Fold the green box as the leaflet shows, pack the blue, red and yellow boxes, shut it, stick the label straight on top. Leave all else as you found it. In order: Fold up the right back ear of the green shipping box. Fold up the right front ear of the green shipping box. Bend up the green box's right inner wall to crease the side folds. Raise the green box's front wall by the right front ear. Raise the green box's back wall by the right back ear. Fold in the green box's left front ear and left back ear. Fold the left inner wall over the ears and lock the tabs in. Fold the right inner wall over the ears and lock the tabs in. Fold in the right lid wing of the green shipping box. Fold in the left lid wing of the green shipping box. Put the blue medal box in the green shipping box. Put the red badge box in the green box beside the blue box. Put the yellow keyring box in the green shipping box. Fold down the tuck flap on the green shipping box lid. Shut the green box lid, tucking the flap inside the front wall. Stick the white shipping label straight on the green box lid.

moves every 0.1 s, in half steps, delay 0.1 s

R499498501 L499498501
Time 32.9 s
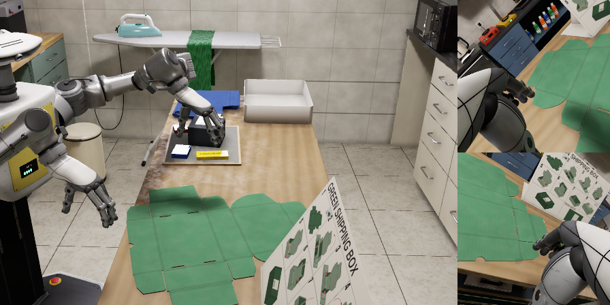C526 R416662494500600500594500466104t509490633i525612635m507613635r489613631e338638440 L474653580500600500406500534104t509510633i525388635m506387635r489387631e452628675

R499494501 L499494501
R499482501e503486500 L499482501e501486499
R499466501e503468500 L497466503e501470499
R497452503e503456500 L497452503e501458499
R497444503e504454501 L497446503e500452497
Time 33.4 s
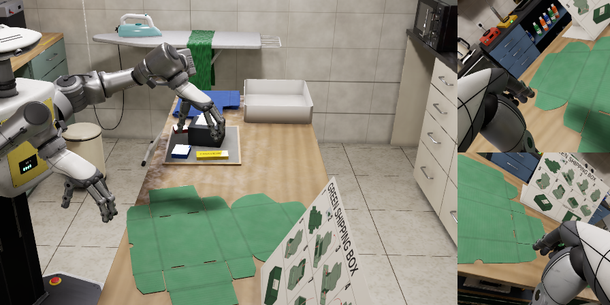C526 R416656494500600500594500466104t509490633i525612635m507613635r489613631e338632440 L474646580500600500406500534104t509510633i525388635m506387635r489387631e452622675

R499448501e504458501 L499450501e500456497
R499456501e504464501 L499456501e501464496
R499464501e503468500 L499464501e503468497
R499462501e503464500 L499462501e501464499
R497458503e503464500 L499460501e501462499
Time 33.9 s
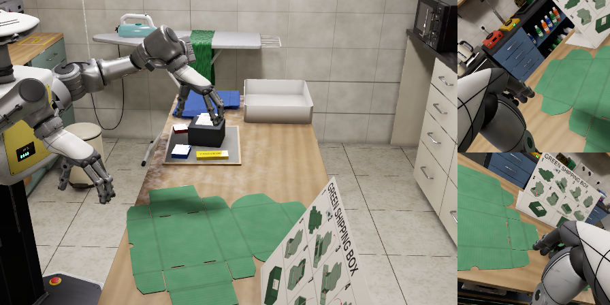C526 R416644494500600500594500466104t509490633i525612635m507613635r489613631e338621441 L475635580500600500406500534104t509510633i525388635m506387635r489387631e452611674

R497460503e503464500 L497460503e501464499
R499462501e503464500 L497460503e501464499
R499468501e501466499 L499468501e503468500
R499480501e501478499 L499480501e501478501
hold
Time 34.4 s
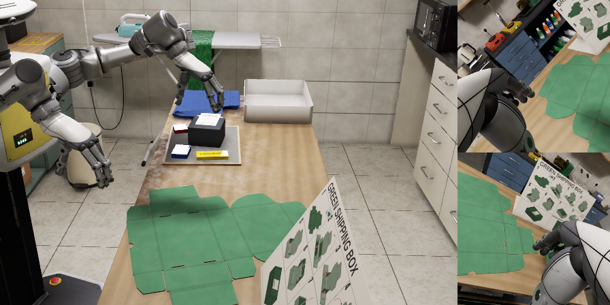C526 R416636494500600500594500466104t509490633i525612635m507613635r489613631e338612440 L474626580500600500406500534104t509510633i525388635m506387635r489387631e452602675

hold
hold
hold
hold
B499498502
B497492506
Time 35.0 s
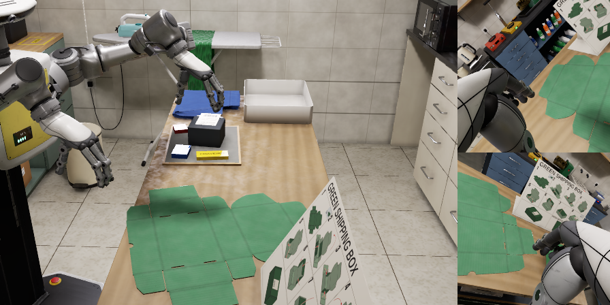C526 R416636494500600500594500466104t509490633i525612635m507613635r489613631e338612440 L474626580500600500406500534104t509510633i525388635m506387635r489387631e452602675

B495483513
B492474519
B489466525
B487458531
B486452537
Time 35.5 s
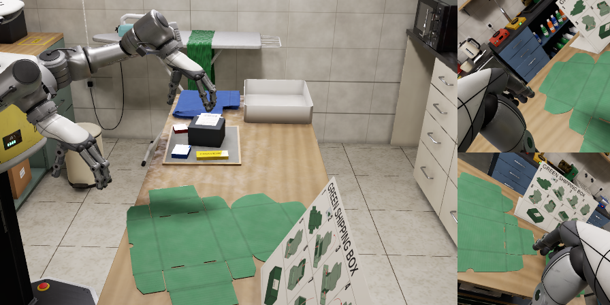C526 R415636490500600500596500473104t509490633i525612635m507613635r489613631e341612430 L466626580500600500404500527104t509510633i525388635m506387635r489387631e436602672

B484446541
B482441544
B481437547
B481434549
B481432551
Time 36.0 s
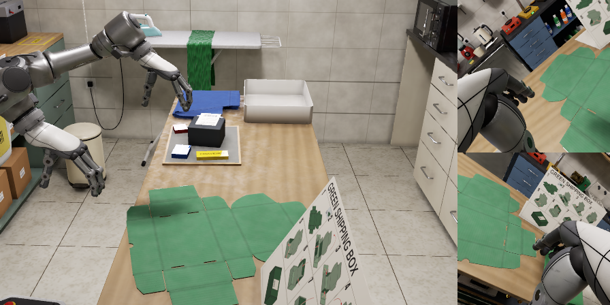C526 R412636479500600500599500489104t509490633i525612635m507613635r489613631e350612408 L448626576500600500401500511104t509510633i525388635m506387635r489387631e403602663

B481431552
B481432551
B481434550
B481436548
B482440545
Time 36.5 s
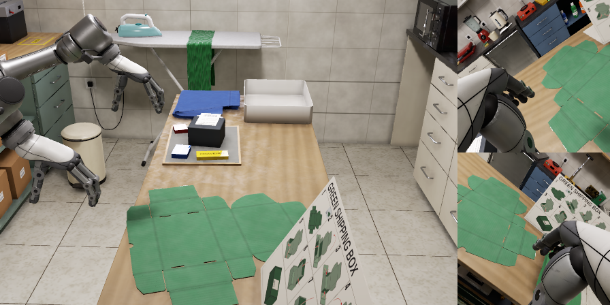C526 R413636467500600500600500508104t509490633i525612635m507613635r489613631e364612386 L430626569500600500400500492104t509510633i525388635m506387635r489387631e369602646

B484445541
R497498503 B485451537
B487458532
B489465527
B492473520
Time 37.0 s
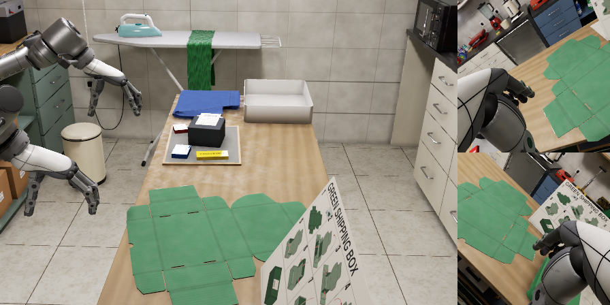C526 R414636459500600500598500521104t509490633i525612635m507613635r489613631e377612372 L418626562500600500402500479104t509510633i525388635m506387635r489387631e348602631

B494481514
B497490508
hold
hold
hold
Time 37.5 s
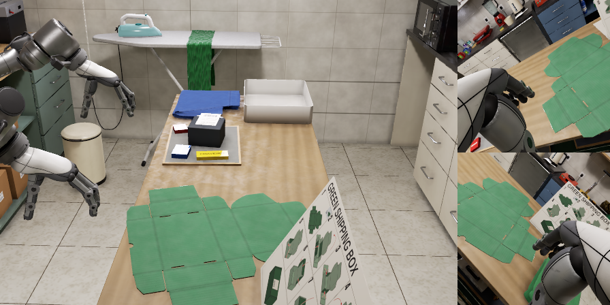C526 R414636458500600500597500524104t509490633i525612635m507613635r489613631e380612369 L415626561500600500403500476104t509510633i525388635m506387635r489387631e343602627

hold
hold
hold
hold
hold
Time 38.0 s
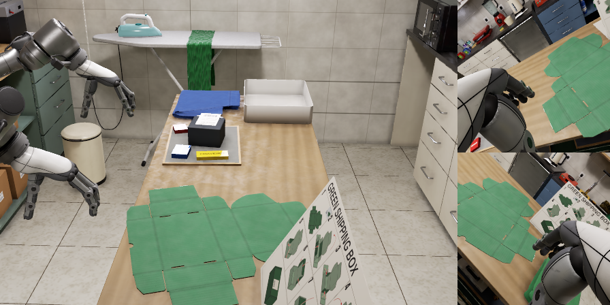C526 R414636457500600500597500524104t509490633i525612635m507613635r489613631e379612369 L415626561500600500403500476104t509510633i525388635m506387635r489387631e344602627

hold
L500502497
L510510487497500497500e506494494
L522522477494498494500e508488491
L530534468493498493500e511484488
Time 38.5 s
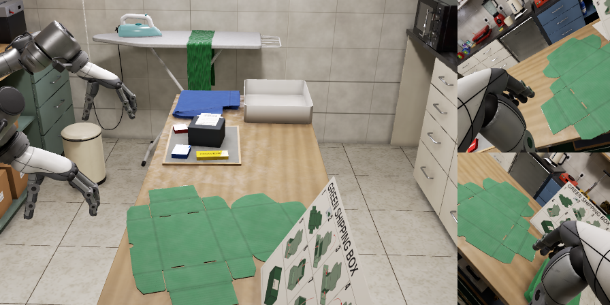C526 R414636457500600500597500524104t509490633i525612635m507613635r489613631e380612369 L418629558501600498403501476104t509510633i525388635m506387635r489387631e344600626

L537548461491498492500e515478481
L541558459488498492500e514470480
L540566464488498492500e515470478
L535570469488500492500e512466478
L528572479487500493500e509466479
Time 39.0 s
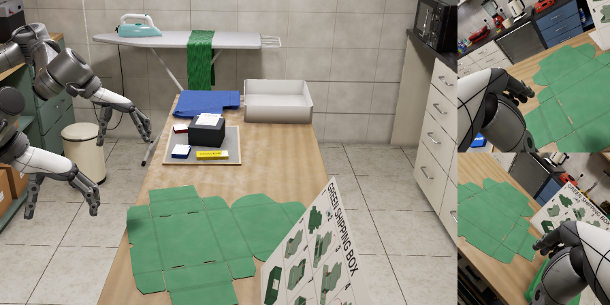C526 R414636457500600500597500524104t509490633i525612635m507613635r489613631e380612369 L429645548507599490403504474104t509510633i525388635m506387635r489387631e348592621

L520568491489500495500e507464479
L511562500489500497500e504472484
L503552506492500500500e502476486
L500538508494500500500e503482489
L499522507e503488491
